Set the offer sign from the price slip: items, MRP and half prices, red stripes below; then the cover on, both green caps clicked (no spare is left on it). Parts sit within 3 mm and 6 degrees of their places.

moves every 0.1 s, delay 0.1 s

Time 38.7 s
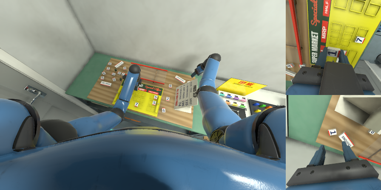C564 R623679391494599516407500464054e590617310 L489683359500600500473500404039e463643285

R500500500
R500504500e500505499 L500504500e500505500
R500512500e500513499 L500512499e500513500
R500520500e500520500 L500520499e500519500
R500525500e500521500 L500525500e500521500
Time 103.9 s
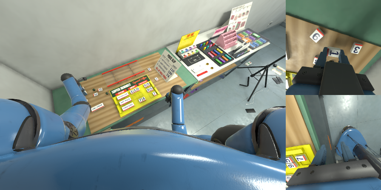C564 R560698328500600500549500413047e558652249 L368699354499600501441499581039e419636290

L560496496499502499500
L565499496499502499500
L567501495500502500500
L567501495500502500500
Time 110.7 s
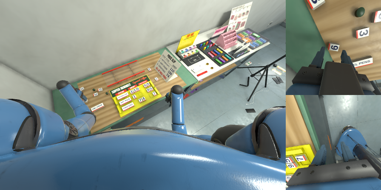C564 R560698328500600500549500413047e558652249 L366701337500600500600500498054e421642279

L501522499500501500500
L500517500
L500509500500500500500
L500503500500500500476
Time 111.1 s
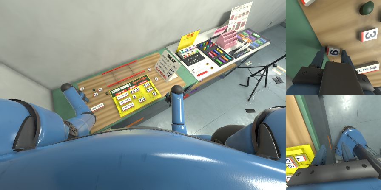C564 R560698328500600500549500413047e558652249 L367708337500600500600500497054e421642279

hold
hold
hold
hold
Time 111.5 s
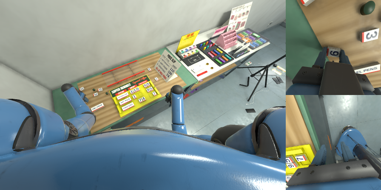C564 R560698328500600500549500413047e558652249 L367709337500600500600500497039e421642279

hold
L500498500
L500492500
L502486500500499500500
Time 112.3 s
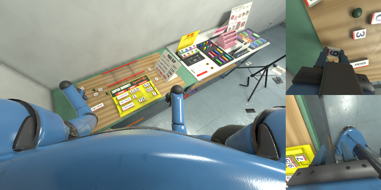C564 R560698328500600500549500413047e558652249 L374698337499600500599500510039e426644276

L555496506500474499500
L559499507500471500500
L561501506500470500500
L561501506500471499500
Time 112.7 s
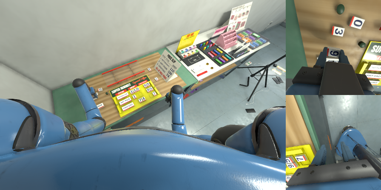C564 R560698328500600500549500413047e558652249 L396697340499600500589501546039e435648272

L561500506500471499500
L561500507500470499500
L561500507500470499500
L560500507500470499500
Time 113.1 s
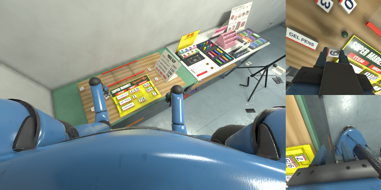C564 R560698328500600500549500413047e558652249 L426697343499600500555501583039e446650267

L560500507501470499500
L561500506501471499500
L561500506500471499500
L561500507500470499500
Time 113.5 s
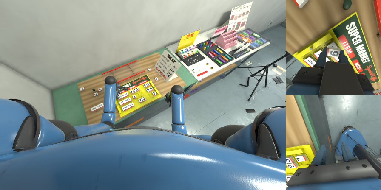C564 R560698328500600500549500413047e558652250 L453697346499600500513500599039e451650267

L561500507500470499500
L560501507500471499500
L554502506500474499500
L546503506501478499500
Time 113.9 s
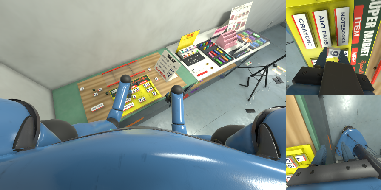C564 R560698328500600500549500413047e558652249 L478698349500600500471500596039e457648273

L536506505501483500500
L525509503500488500500
L514509502500493499500
L506507501500497499500
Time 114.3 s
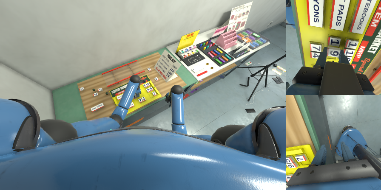C564 R559698328500600500549500413047e558652249 L489701351499600500453500588039e461647276

L502503500
hold
hold
L500504500
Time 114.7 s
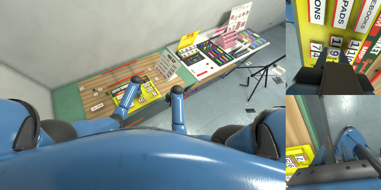C564 R560698328500600500549500413047e558652249 L491702351500600500452500588039e461647276

L500509501
L500509501
L499507500
L500505500
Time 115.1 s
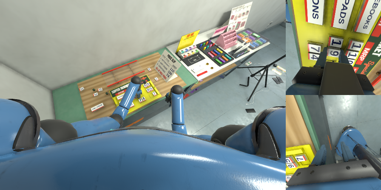C564 R560698328500600500549500413047e558652249 L490706351500600500452500588039e461647276

L500504500
hold
hold
L500501500500500500510
L500501500500500500508
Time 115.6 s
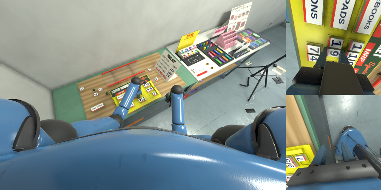C564 R560698329500600500549500413047e558652250 L490707351500600500452500588039e461647277

hold
hold
L500498500
L500492499
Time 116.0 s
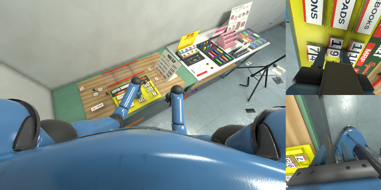C564 R560698328500600500549500413047e558652249 L490707351500600500452500588047e461647277

L496486500500502500500
L488483502500506500500
L475485504500513500507
L460491507500521500500
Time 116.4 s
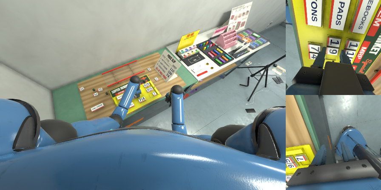C564 R559698328500600500549500413047e558652249 L487701352500600500458500591047e459647276

L447496509500527500500
L440499511500531500500
L438500511500533501500
L438500511500534501500
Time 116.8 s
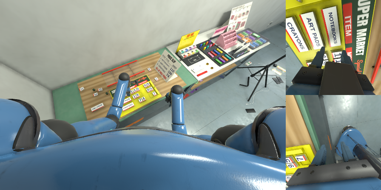C564 R560698328500600500549500413047e558652249 L466699355501600500493500600054e454648276

L437500511500534501500
L437499512500533501500
L437499512500533500500
L437500512500534500500
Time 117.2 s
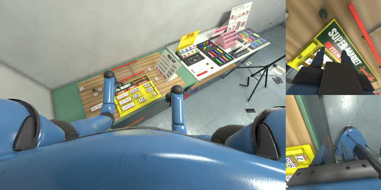C564 R560698328500600500549500413047e558652249 L435699360501600500548500588054e444645282

L438500512500533501500
L441499511501531501500
L448499509501527501500
L458499507500522501500
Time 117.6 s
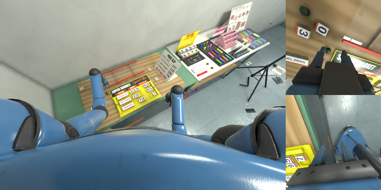C564 R560698328500600500549500413047e558652249 L408699365501600500584499555054e434640290

L470499506500517501500
L481499504500511501500
L490499502500505501500
hold
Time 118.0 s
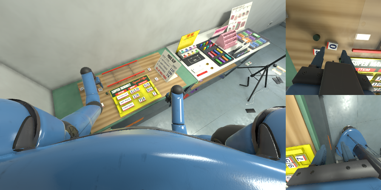C564 R560698328500600500549500413047e558652249 L397699367500600500594500535054e429637294

hold
L500500500
hold
L500505500
L501515500
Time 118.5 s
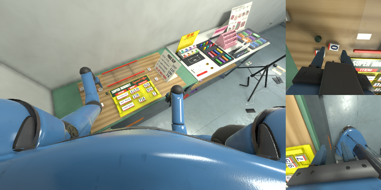C564 R560698328500600500549500413047e558652249 L396699367500600500594500535054e429637294

L501521501
L500520501
L500513500
L500506499
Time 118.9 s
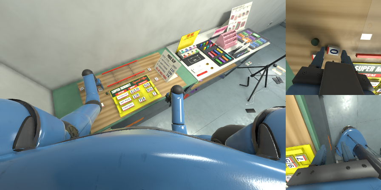C564 R560698328500600500549500413047e558652249 L396708367500600500594500535054e429636295

L500501499500500500476
L500500500
hold
hold
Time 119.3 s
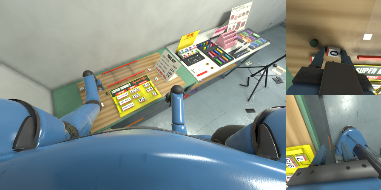C564 R560698328500600500549500413047e558652249 L396709367500600500594500535041e429636296

hold
hold
L500496499
L500489499
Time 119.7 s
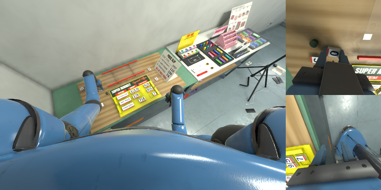C564 R560698328500600500549500413047e558652249 L396708367500600500594500535039e429636295

L504481499500498500500
L512476499500495500500
L525479497500488500500
L540487494500480500500
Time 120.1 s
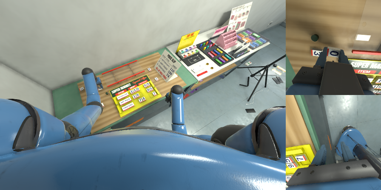C564 R560698328500600500549500413047e558652249 L402699367500600500590500543039e432639292

L553494493500475500500
L560498492500471499500
L563499491500469499500
L564500492500469499500
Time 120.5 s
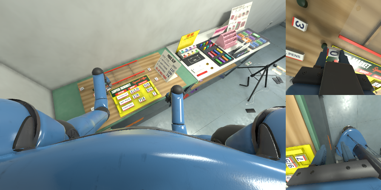C564 R560698328500600500549500413047e558652249 L427697363499600500564500577039e443644285

L563500492500469499500
L563500492500469499500
L563501491500469499500
L563500492500469499500
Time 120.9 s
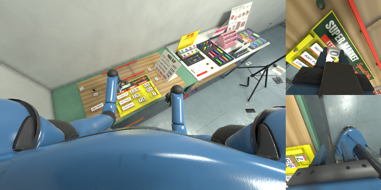C564 R560698328500600500549500413047e558652249 L455697360500600501522500598039e452646280

L563500492500469499500
L563500492500469500500
L559501492500472500500
L552502493500475499500
